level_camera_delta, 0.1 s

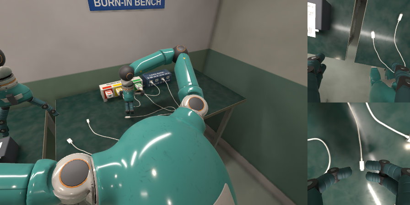R -124 543 624, -1 100 4, 11 4 -99, 23, tips 0 -21 129, 12 19 130, -12 19 131. L -430 376 362, 0 100 -1, 79 0 61, 126, tips 0 75 145, 12 -74 147, -12 -74 147. Base. Camera 600, 1 62 79, 100 -2 0

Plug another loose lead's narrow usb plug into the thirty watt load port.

R494501492499497500501t500500500i500500500m500500500 L500500500 B500500500
